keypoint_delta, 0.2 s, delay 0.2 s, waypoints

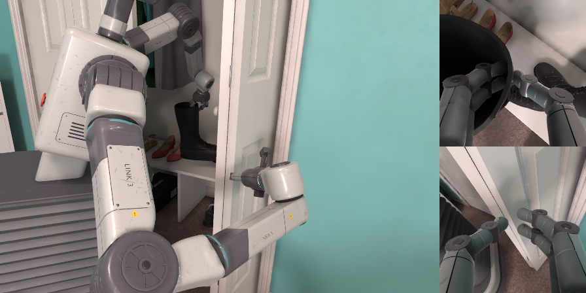R 87 406 799, -30 44 85, 95 22 22, 10, tips 0 -14 146, 12 13 147, -12 13 147. L -98 422 1655, -16 78 61, 97 1 24, 4, tips 0 6 144, 12 -15 146, -12 -15 146. Camera 1153, 2 36 93, 100 -5 0

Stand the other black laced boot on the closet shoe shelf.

R500500500500501499500501499t500499500i500500500m500500500 L481522521518500500526500507t500480489i500519492m500521489
